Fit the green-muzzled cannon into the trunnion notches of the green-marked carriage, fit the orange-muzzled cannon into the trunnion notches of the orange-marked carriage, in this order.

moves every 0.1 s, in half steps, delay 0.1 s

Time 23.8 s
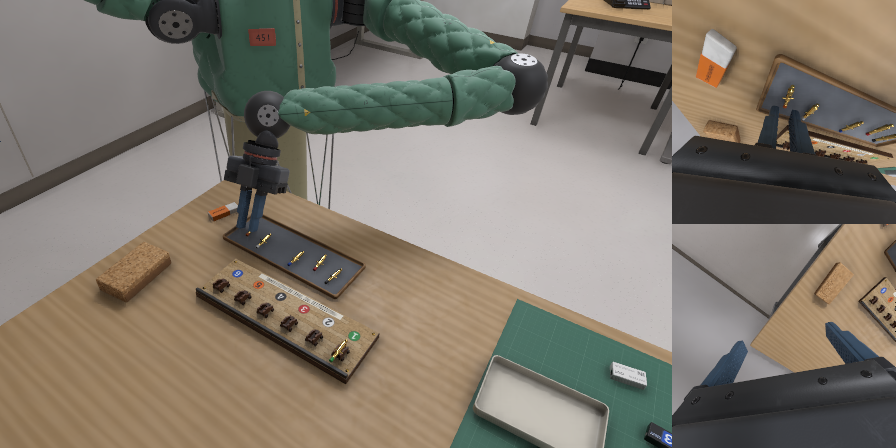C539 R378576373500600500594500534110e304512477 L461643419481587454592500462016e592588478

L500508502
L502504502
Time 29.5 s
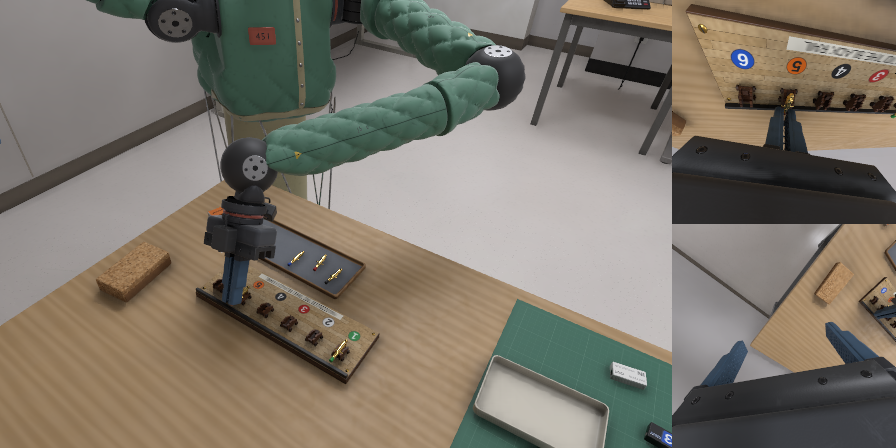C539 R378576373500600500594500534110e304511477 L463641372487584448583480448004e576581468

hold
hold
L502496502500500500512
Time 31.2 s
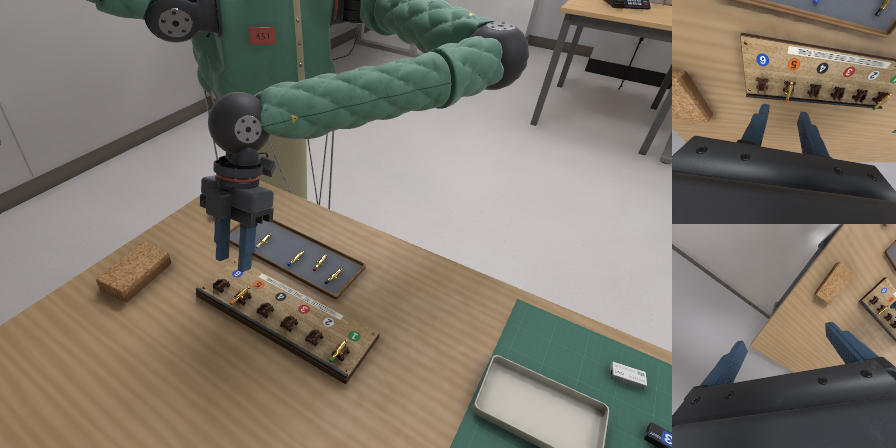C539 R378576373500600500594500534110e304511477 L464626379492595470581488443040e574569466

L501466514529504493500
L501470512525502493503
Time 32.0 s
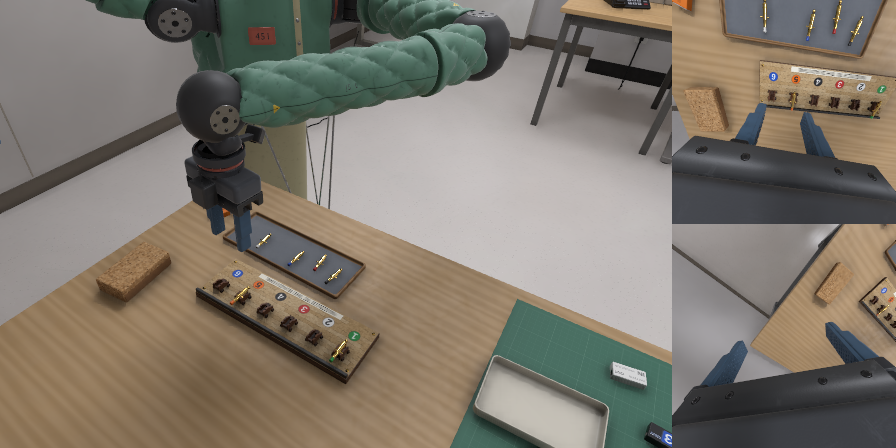C539 R378576373500600500594500534110e304511477 L463617383499600499578500438049e564564462

hold
hold
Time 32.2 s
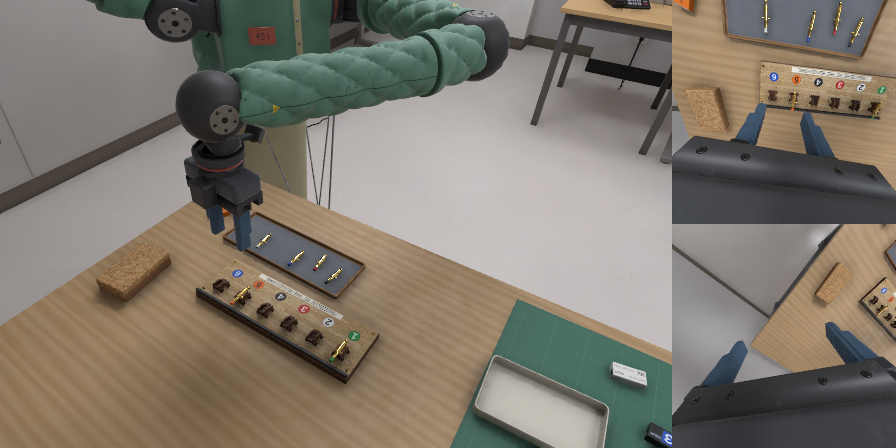C539 R378576373500600500594500534110e304511477 L463617383499600500579500438049e563564462

hold
hold
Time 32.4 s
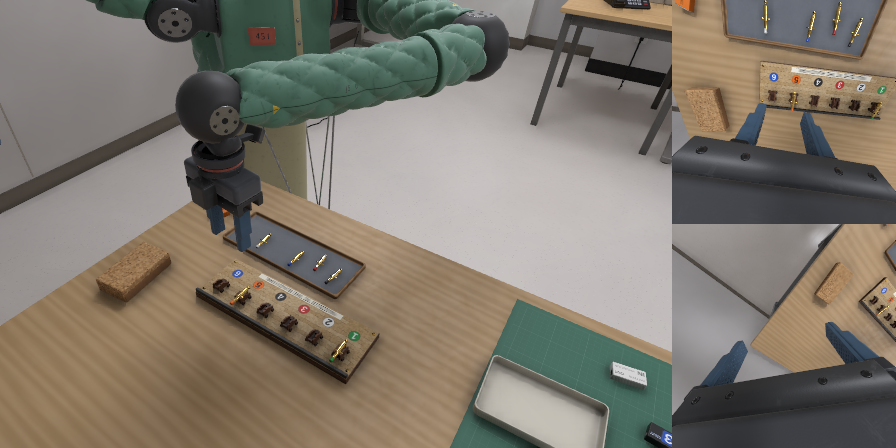C539 R378576373500600500594500534110e304511477 L463617383499600500579501438049e563564462

hold
hold
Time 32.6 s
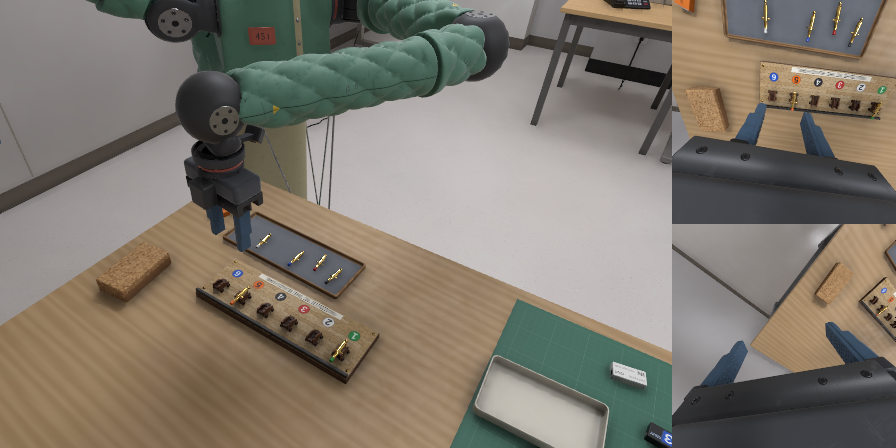C539 R378576373500600500594500534110e304511477 L463617383499600500579501438049e563564462

hold
hold
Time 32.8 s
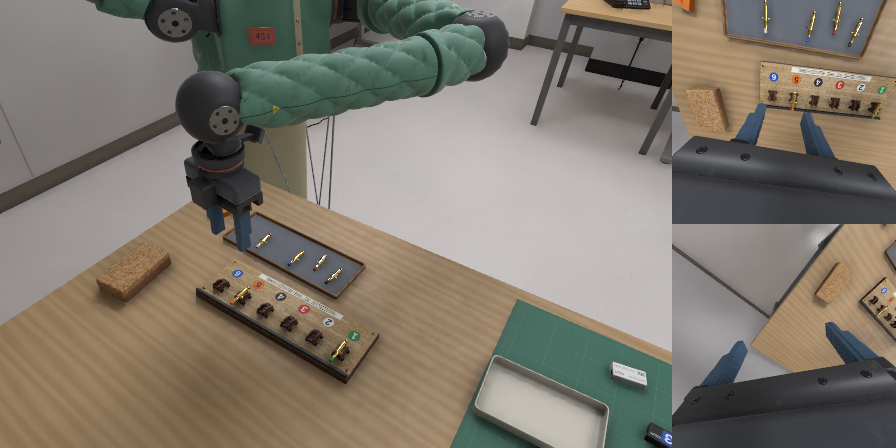C539 R378576373500600500594500534110e304511477 L463617383499600500579501438049e563564462

hold
hold
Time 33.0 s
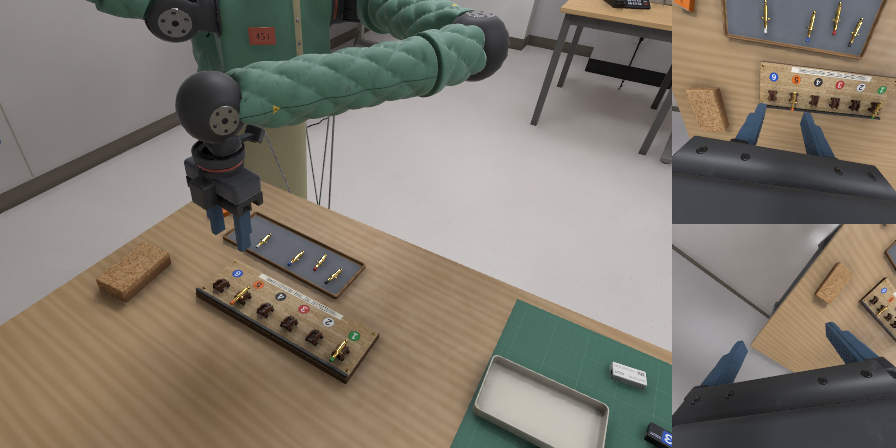C539 R378576373500600500594500534110e304511477 L463617383499600500579501438049e563564462

done
